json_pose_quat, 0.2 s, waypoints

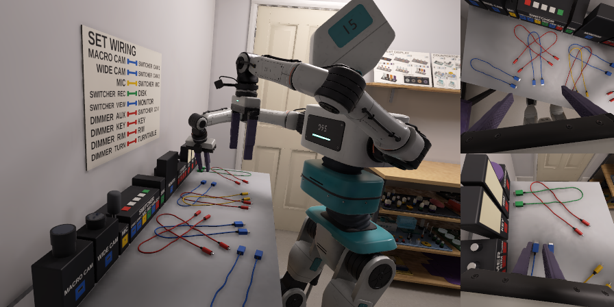R 448 -441 81, -25 -35 -91, -82 57 1, 28. L 440 4 280, 0 0 -100, 0 -100 0, 128. Base. Camera 734 792 468, -31 -92 -23, -95 29 9
{"right": {"position": [0.448, -0.441, 0.081], "rotation": [0.194, 0.453, -0.864, 0.098], "gripper": 0.028}, "left": {"position": [0.440, 0.004, 0.280], "rotation": [0.000, 1.000, 0.001, 0.001], "gripper": 0.128}, "base": [0.000, 0.000, 0.000]}

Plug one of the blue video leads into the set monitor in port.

{"right": {"position": [0.449, -0.442, 0.081], "rotation": [0.192, 0.455, -0.864, 0.101]}}
